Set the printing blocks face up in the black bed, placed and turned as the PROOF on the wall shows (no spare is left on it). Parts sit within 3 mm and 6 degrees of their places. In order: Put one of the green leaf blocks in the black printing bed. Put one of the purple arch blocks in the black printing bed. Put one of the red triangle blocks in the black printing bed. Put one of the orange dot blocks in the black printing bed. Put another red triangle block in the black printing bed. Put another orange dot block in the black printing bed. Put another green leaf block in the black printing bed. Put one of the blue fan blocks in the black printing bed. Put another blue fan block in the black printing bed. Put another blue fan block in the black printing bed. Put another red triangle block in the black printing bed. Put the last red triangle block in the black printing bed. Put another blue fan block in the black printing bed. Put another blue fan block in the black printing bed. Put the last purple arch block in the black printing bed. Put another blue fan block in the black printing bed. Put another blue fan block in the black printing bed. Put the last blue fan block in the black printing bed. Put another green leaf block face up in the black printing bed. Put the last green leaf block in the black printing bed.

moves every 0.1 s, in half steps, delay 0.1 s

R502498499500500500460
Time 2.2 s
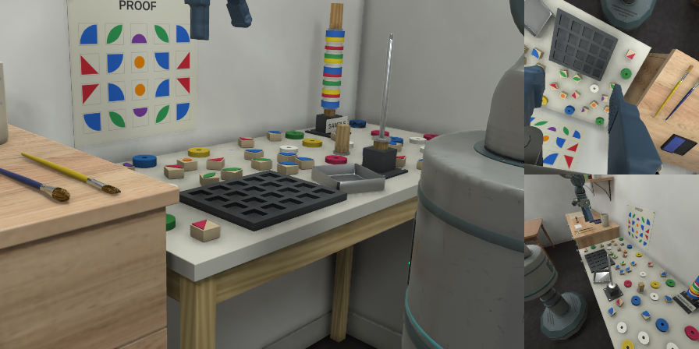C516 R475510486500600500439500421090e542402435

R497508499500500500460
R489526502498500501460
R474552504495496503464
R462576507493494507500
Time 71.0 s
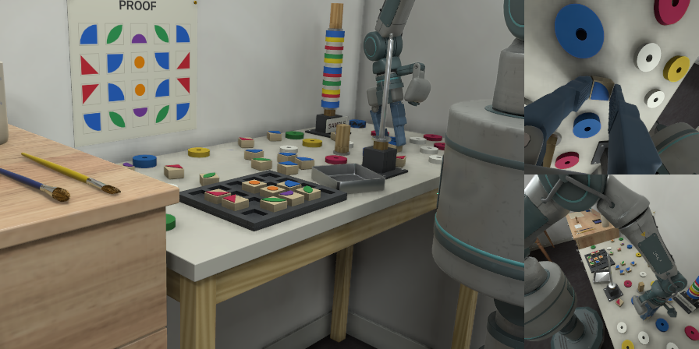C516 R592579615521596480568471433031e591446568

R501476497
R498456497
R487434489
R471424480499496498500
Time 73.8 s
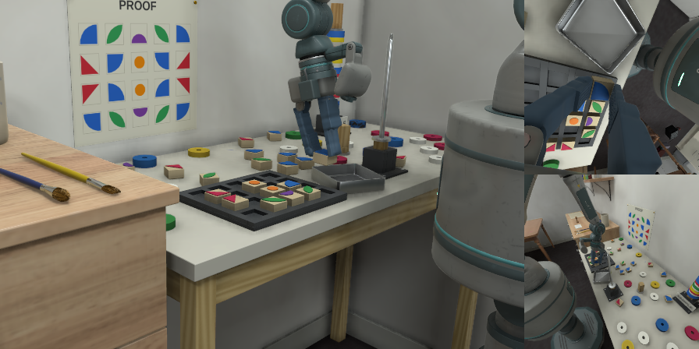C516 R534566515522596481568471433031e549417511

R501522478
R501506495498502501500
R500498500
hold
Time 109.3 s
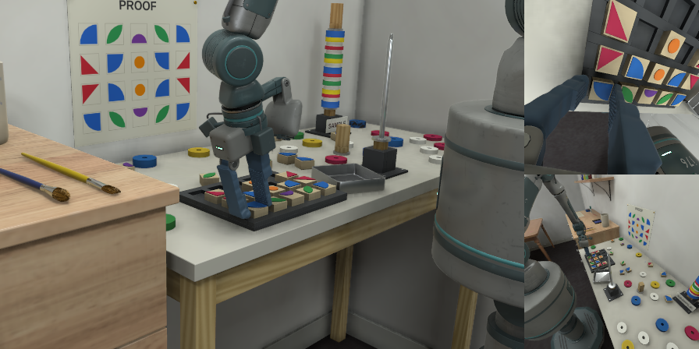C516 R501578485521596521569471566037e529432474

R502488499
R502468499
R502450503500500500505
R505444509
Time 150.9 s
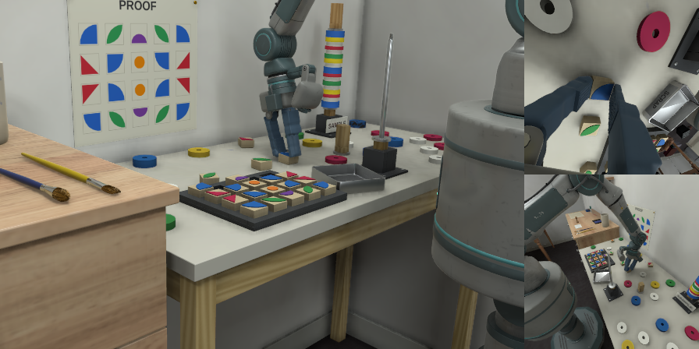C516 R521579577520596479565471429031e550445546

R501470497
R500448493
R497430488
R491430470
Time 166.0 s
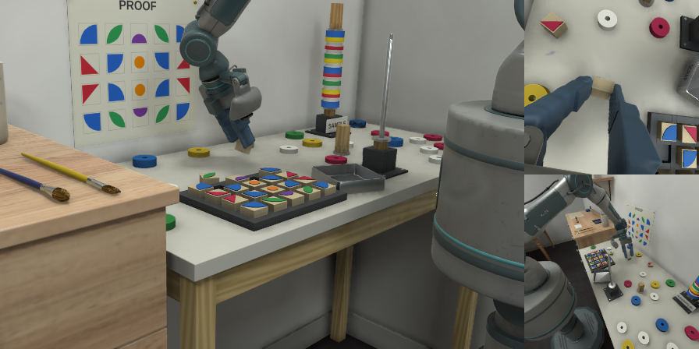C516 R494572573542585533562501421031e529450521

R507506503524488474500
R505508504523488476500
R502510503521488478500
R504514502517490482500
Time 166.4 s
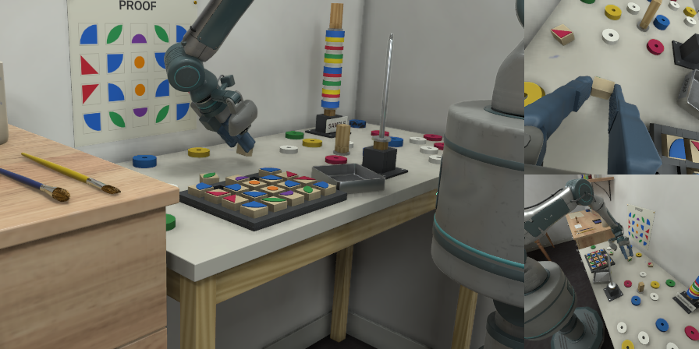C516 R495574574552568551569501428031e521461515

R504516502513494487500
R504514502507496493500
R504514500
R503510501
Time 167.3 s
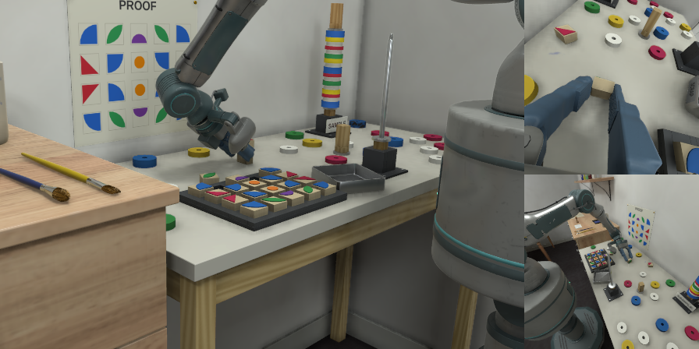C516 R495578574555561557572501430031e519469514

hold
hold
R504486500
R505464497
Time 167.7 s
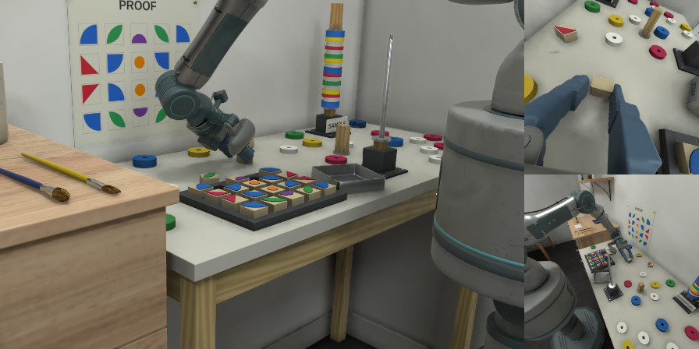C516 R495579574555561557572501430036e518470514

R504446500498500501505
R505440501497500502500
R508450505491502508500
R509466506486502516500
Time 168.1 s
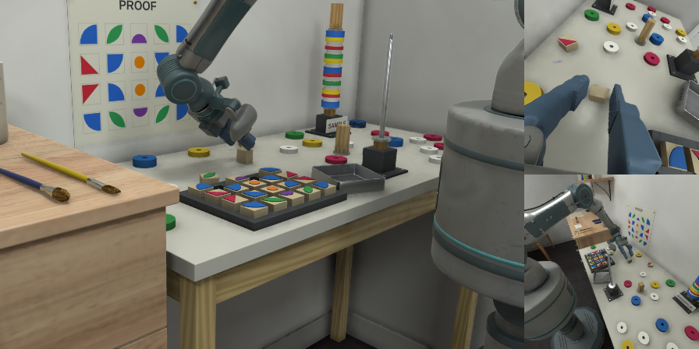C516 R495570574554562557572501430039e521461514

R511484510480500521500
R512496509475500525500
R511500507472500527500
R509500506472500527500
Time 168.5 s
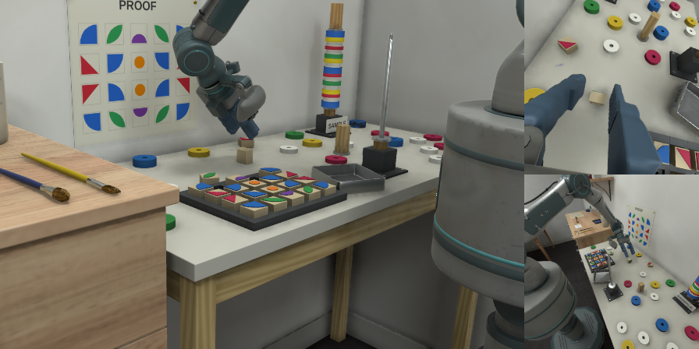C516 R497567575546575548572501430041e527449517

R508500505472500527500
R508500505472500527500
R508498505473502528500
R507498503473502528500
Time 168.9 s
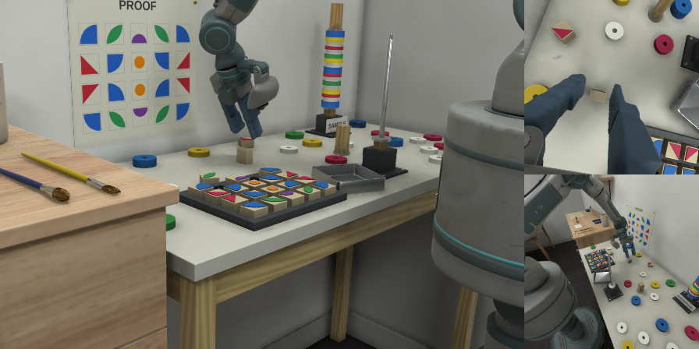C516 R499567577528591529572501430041e537438525

R505498504470500528500
R505500504470500528500
R507498503470500528500
R508498502473500528500
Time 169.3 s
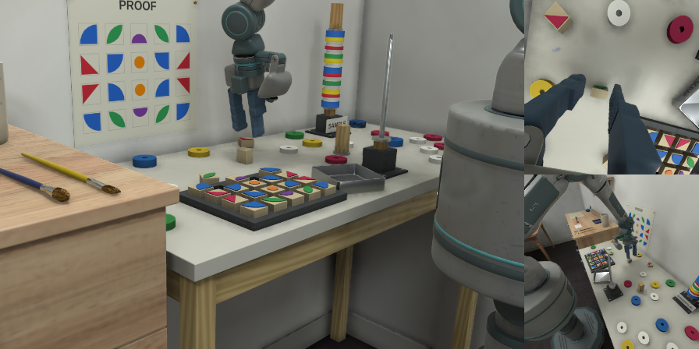C516 R499567578512599512571500430041e544435530

R507496503473500528500
R507498503470500528500
R505498501470500528500
R504498502470500528500
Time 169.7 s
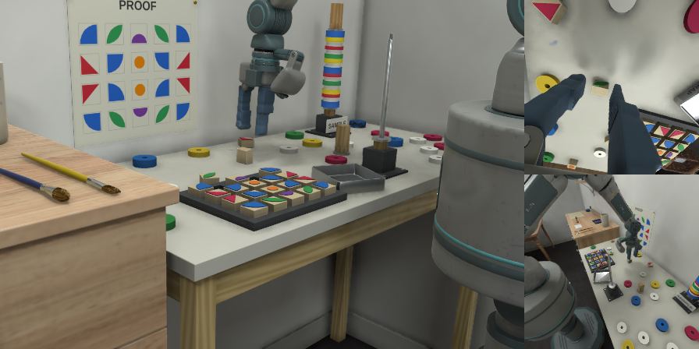C516 R501567578492599493571500430041e551434538

R505498501471500529500
R507498503473500528500
R505500501472500527500
R503500501472500527500
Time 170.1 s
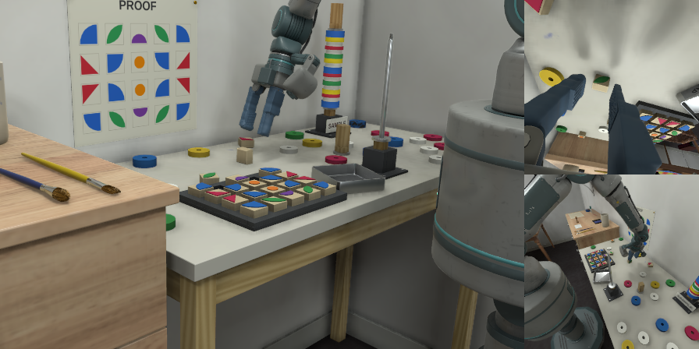C516 R502568579471591471571500430041e559439549

R502508499472500527500
R502510499474500527500
R501514497477500524500
R501516497481500519500
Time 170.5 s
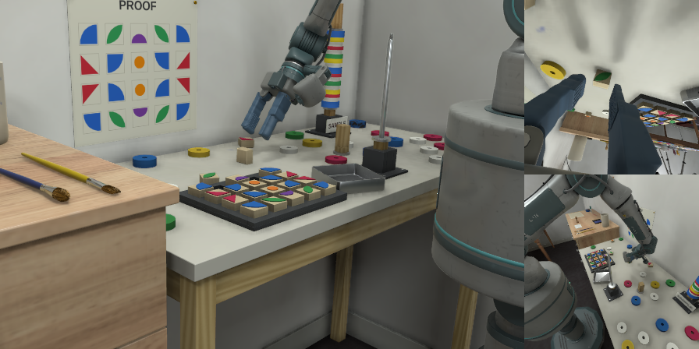C516 R502570580456577455571500430041e563448558

R501514497488500512500
hold
hold
hold
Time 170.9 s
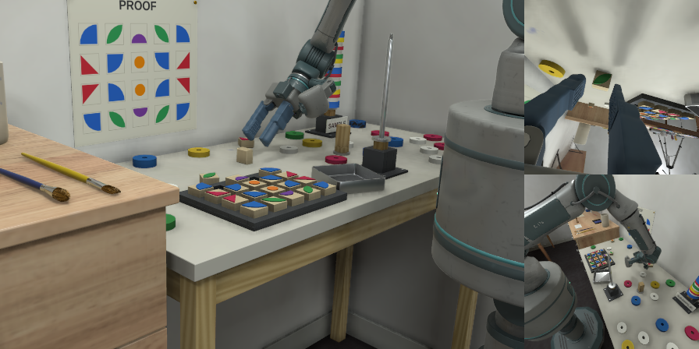C516 R502572580450570449572500430041e564453561

hold
R496504493
R491508489500498500500
R488510488
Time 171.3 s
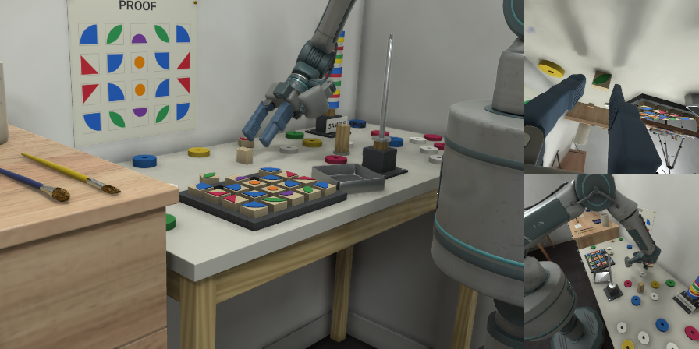C516 R501573579451571449572500430041e563454561

R488510488
R487514487
R487518482
R488518484
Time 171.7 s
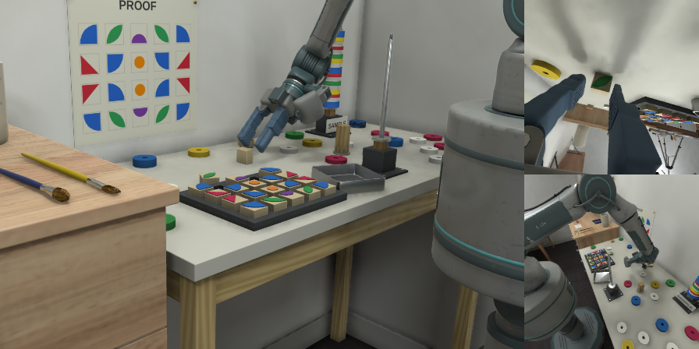C516 R498576577451571449572500431041e561456560

R489514486
R492506491
R496502493
hold
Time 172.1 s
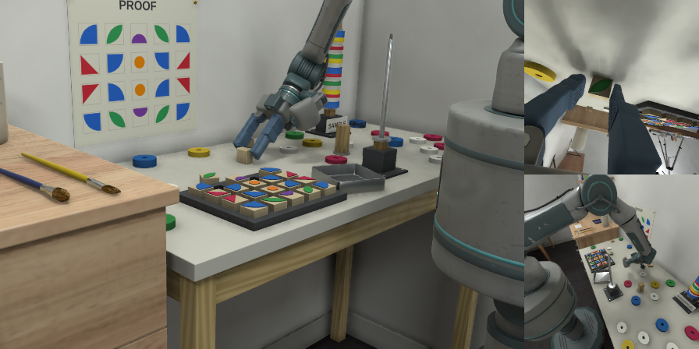C516 R497579575451570449572500431041e559458560

hold
R501498497500500500460
R501498497500500500460
R501498497500500500461
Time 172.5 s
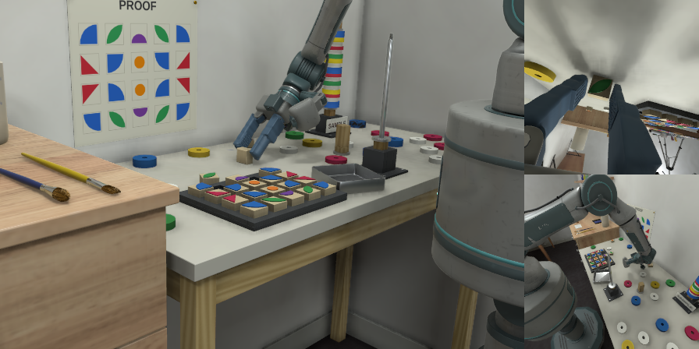C516 R497579575451570449572500431032e559458560

hold
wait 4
R501476497
R501456497502500499500
R498440497505500497500
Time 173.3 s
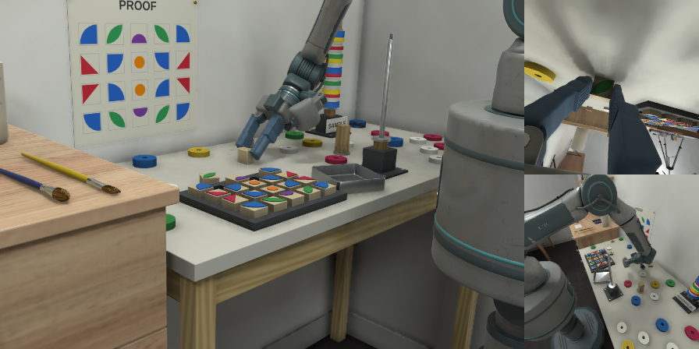C516 R497577575451570449572500431031e560454559

R495444491507500493500
R490460487515500486500
R488478484521500480500
R487492482525500475500
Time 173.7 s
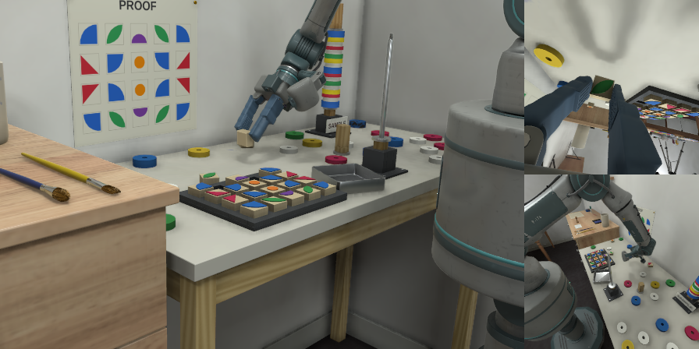C516 R496568574454576453572500430031e560446554

R486496485527500474500
R487498487528500473500
R489498486528500473500
R491500485528500473500
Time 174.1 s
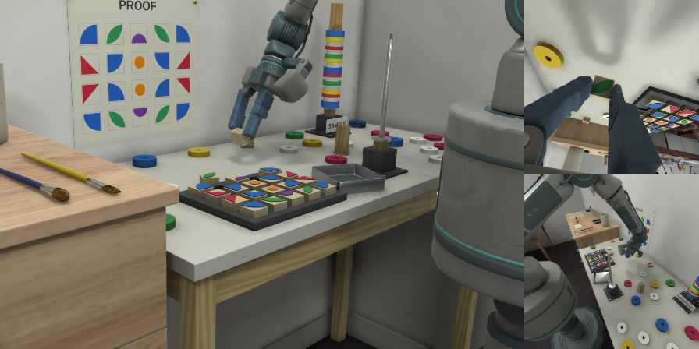C516 R492567571471591470572500430031e553437542

R489500486528500473500
R487500487528500473500
R487500487528500473500
R489498486528500473500
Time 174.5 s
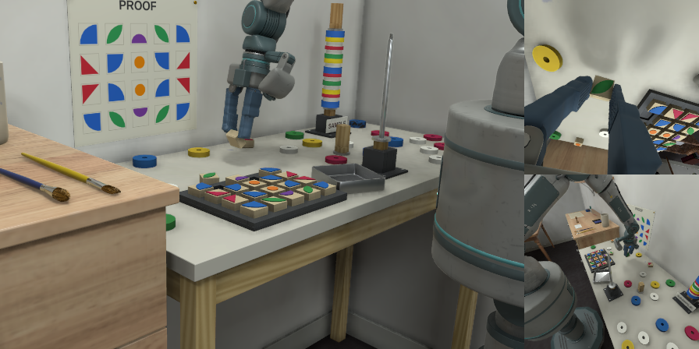C516 R490568568489599489572500430031e546435532

R489498486530500472500
R491500485530500472500
R492500486530500472500
R491500489528500473500
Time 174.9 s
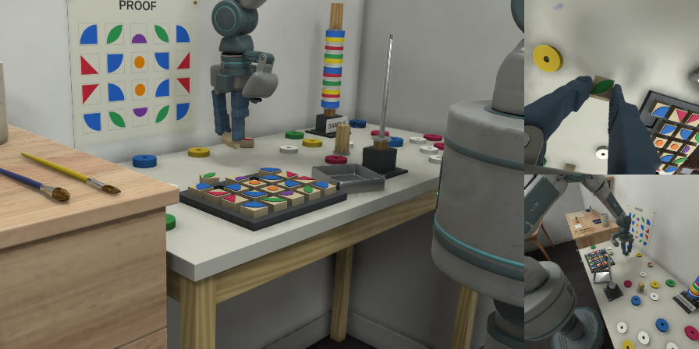C516 R488568566506600507572500430031e540436525

R491500489528500473500
R494506490528500473500
R495510491528500473500
R500514496528500473500
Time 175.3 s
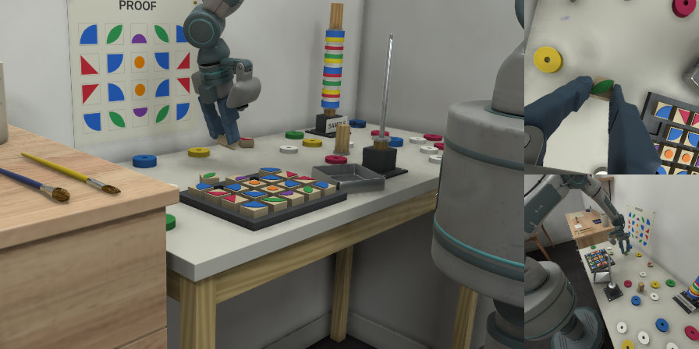C516 R485569564524593526572501430031e531442517

R501516497527500474500
R502520499527500474500
R503522501526500477500
R504526502521500480500
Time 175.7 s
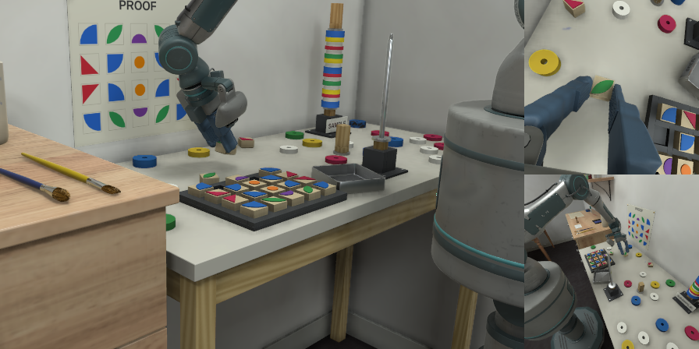C516 R485573563543579544571501430031e521458510

R505526501515500486500
R505522501
R503516501
R502510499
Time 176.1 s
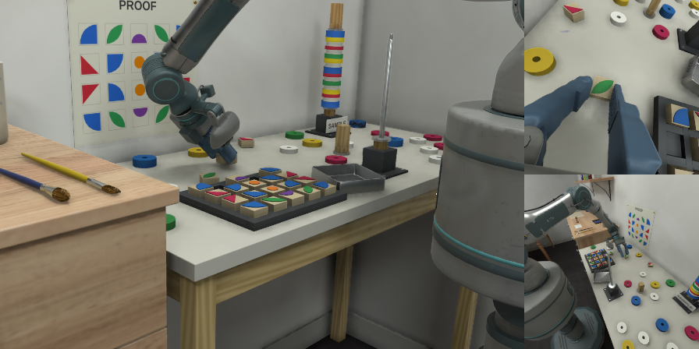C516 R485578563549571551571501430031e518467509

R502506499
R502502499
hold
hold
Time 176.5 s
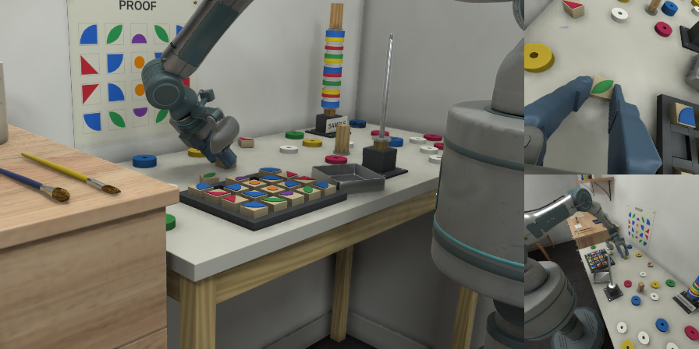C516 R485580563549571551571501430031e517467509

hold
hold
hold
R504498502
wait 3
R504498500500500500510
R504498500500500500505
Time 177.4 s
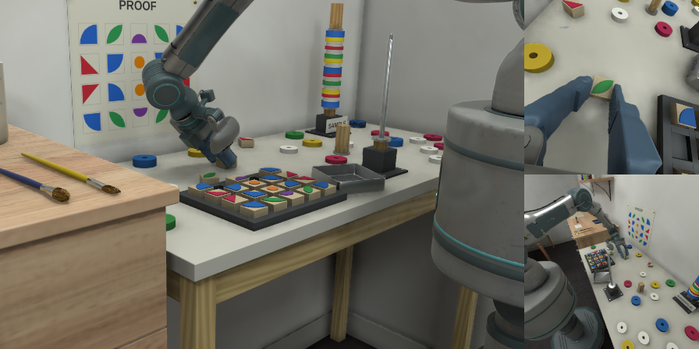C516 R485580563549571551571501430031e517467509

hold
R503498501
R503486501
R504466500
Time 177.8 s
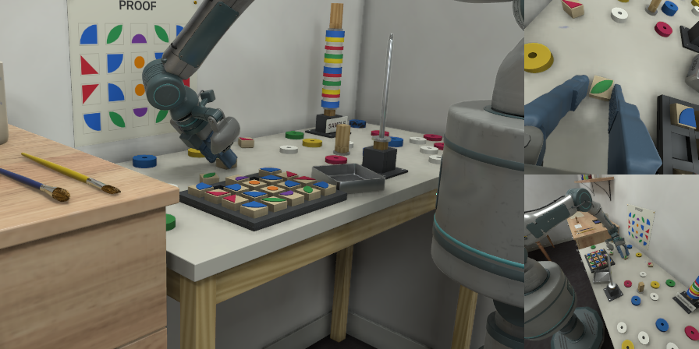C516 R485580563549571551571501430037e517467509

R504448500500500500505
R502440499498500501500
R502448499491502505500
R503462501482504509500
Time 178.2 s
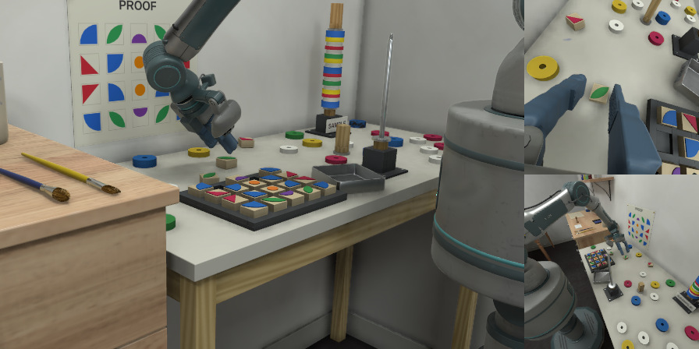C516 R485569563548573549571500430042e520458509

R504478502475508513500
R501490506472508515500
R501494509470508516500
R504496510467506515500
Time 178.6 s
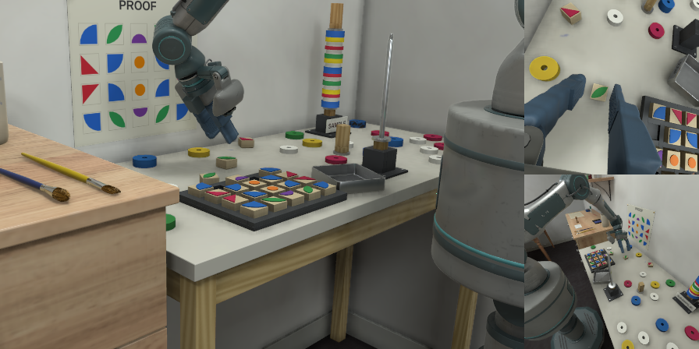C516 R485567564543583535568494427042e524452513

R502496508465506516500
R501496509465506516500
R501500506465506516500
R502506503465504516500
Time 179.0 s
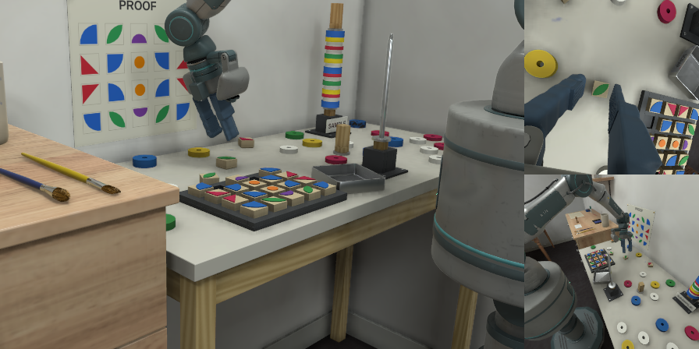C516 R485567565535593512567485427042e529449521

R502512499467502515500
R501516497466502514500
R500518496470502512500
R500516496477502512500
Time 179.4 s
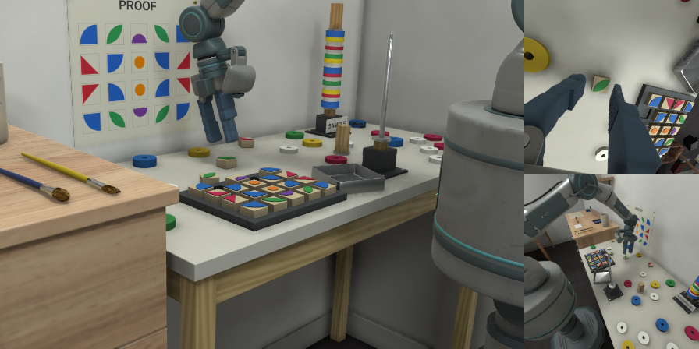C516 R485570565525596488568474431042e533451529

R500512496486502508500
R501506497493500504500
R502500499
hold
